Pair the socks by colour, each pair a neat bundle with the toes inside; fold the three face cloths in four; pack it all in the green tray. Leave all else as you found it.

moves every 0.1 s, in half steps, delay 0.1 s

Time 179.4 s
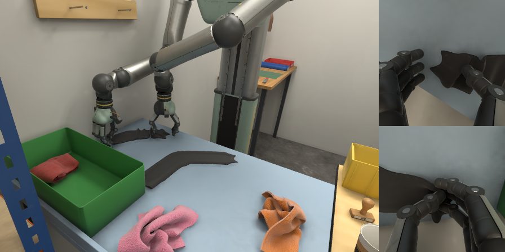C526 R423622453497600496445495417000t500497642i523498643m500513648r477499643e479547525 L480620477503600501401503488061t500542645i523463646m500463646r477464646e532512441

L498498501
L498498501
L498498501
hold
L503502501
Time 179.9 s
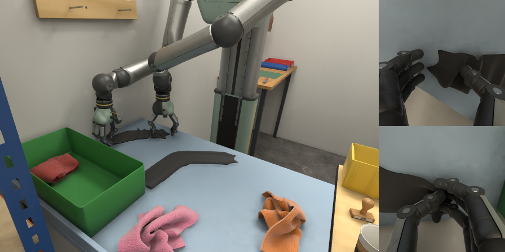C526 R423622453497600496445495417000t500497642i523498643m500513648r477499643e479547525 L479620477503600501401503488058t500539645i523463646m500463646r477464646e531511442

L503504501
L503508501
L503510501
L503510501
L502506499
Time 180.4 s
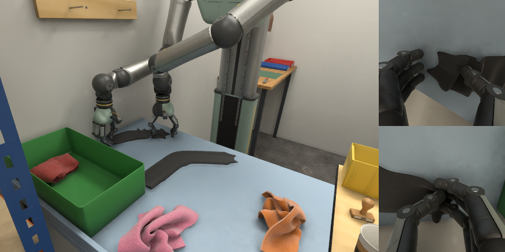C526 R423622453497600496445495417000t500497642i523498643m500513648r477499643e479547525 L479622477503600501401503488058t500539645i523463646m500463646r477464646e531512443

L503502501
L503502501
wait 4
L504502500
L504504500
hold
hold
Lt500501501
hold
Lt500502501
hold
hold
hold
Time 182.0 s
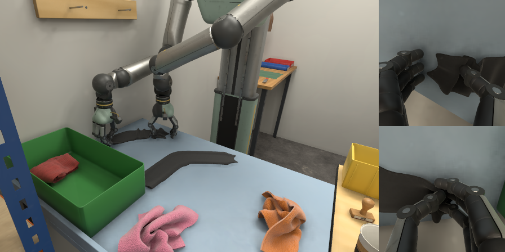C526 R423622453497600496445495417000t500497642i523498643m500513648r477499643e479547525 L478622477502600501401502488057t500538645i523463646m500463646r477464646e531513443

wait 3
Lt500499500
Lt500495499i500502500m500503500r500502500
Lt500499500i500501500m500501500r500501500
L505504501t500496500i500505500m500505500r500504500
L507504500500500496500t500495500i500505500m500505500r500505500
Li500505500
Li500505500m500505500r500505500
Lt500495500i500504500m500504500r500504500
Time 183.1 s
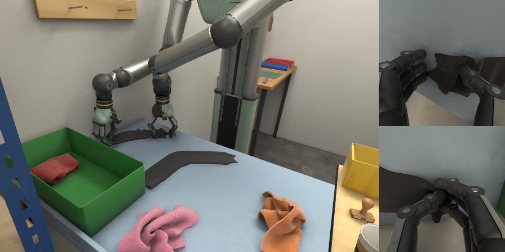C526 R423622453497600496445495417000t500497642i523498643m500513648r477499643e479547525 L478623477503600501401503488050t500536645i523468646m500468647r477468647e531513444

Li500505500m500505500r500505500
Li500504500m500504500r500504500
Lt500493500i500505500m500505500r500505500
L510504501500500496500t500496500
Lt500493500i500505500m500505500r500505500
Lt500490500
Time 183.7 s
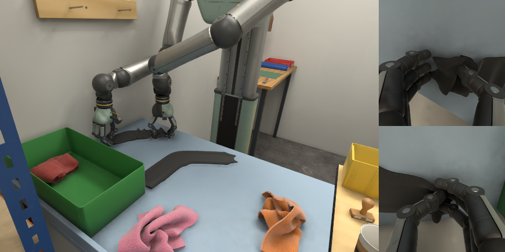C526 R423622453497600496445495417000t500497642i523498643m500513648r477499643e479547525 L478622477503600501401503488039t500532645i523475646m500475647r477475647e531513444

L507504500t500489500i500505500m500505500r500505500
Lt500496500i500502500m500502500r500502500
Lt500491498i500506499m500506499r500506499
L507504500501500495500t500486495i500510497m500510497r500510497
hold
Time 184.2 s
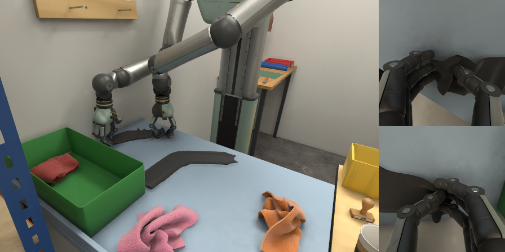C526 R423622453497600496445495417000t500497642i523498643m500513648r477499643e479547525 L478622477504600501401504488028t500526645i523480646m500480647r477480646e530513444

L505502501t500488496i500508498m500508498r500508498
Lt500493498i500505499m500505499r500505499
L505500501t500495499i500504500m500504500r500504500
L504502500t500496500i500504500m500504500r500504500e506510506
L503504501t500496500m500504500e510518508
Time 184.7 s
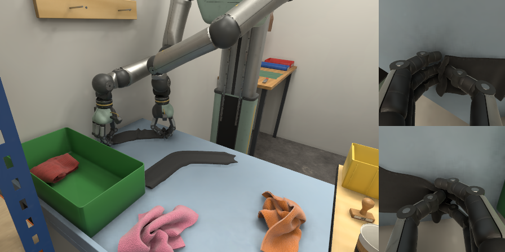C526 R423622453497600496445495417000t500497642i523498643m500513648r477499643e479547525 L479623477506600501401506488003t500511640i523491644m500491644r477491644e530513446

L504504500t500495499i500503500m500505499r500504500
Li500503500m500506499
L504504500499500498500t500495499i500503500r500503500
Lt500494498m500507498r500503499
Li500502499
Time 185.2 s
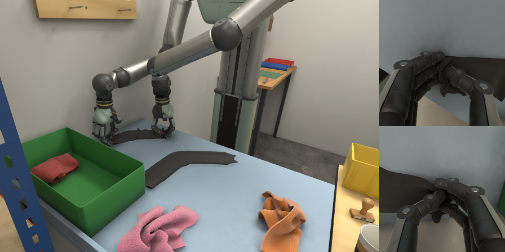C526 R423622453497600496445495417000t500497642i523498643m500513648r477499643e479547525 L479623477506600501401506488001t500510641i523495644m500491645r477495644e531515446

Lt500493498i500502499m500508498r500503499
L504504500
L504502500r500502500
Lr500502500
Lt500493497i500502500
Lm500509497
Lt500492497
Lr500502499
hold
R504492500 L504498500501502502500i500501500
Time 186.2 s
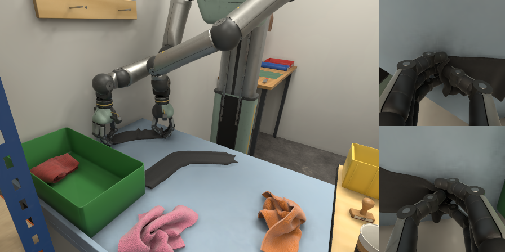C526 R423622453497600496445495417000t500497642i523498643m500513648r477499643e479547525 L479623477507600501401507488001t500510642i523499643m500491646r477498644e531515446

R507486500498502501500 L506488499m500510497
R509478499497502502500 L506478499499502503500i500501500r500502500e512500481
R511470498497502502500 L506468499499502505500t500492497i500501500e514498473
R513466499497502502500 L509464499499502505500r500502500
R517466497497504502500 L508462498500504507500t500491497i500501500m500511496
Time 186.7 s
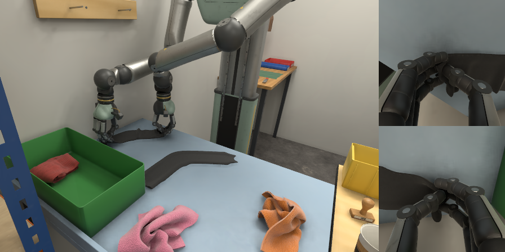C526 R424618452496600494444493417000t500497642i523498643m500513648r477499643e481548527 L480619476504600501401504490001t500509642i523500643m500491647r477499644e533515442

R517464497495504503500 L510462497499504505500t500491496i500501500r500502499
R517464497493502504500 L511462498499502503500i500502500m500512496r500502499
R520464498493502504500 L511462498499502503500t500491496
R520464495493502504500 L512464497r500502500
R523466496493502504500 L513464499500502500500m500513495e498478480
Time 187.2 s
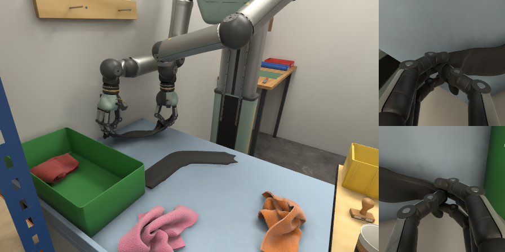C526 R428608451492599488442486420000t500497642i523498643m500513648r477499643e486549531 L482608476499600500400499493001t500509642i523502644m500490648r477500643e536512434

R522466494493502504500 L512464497t500490496r500502500e492466479
R523466496493502504500 L514466496500502500500i500501499e489462478
R525466495493502504500 L515466498r500502499e491460477
R525468495493502504500 L518468499502502499500t500490495m500514495r500502499e491458477
R525470495493502504500 L516472500i500501500e490458483
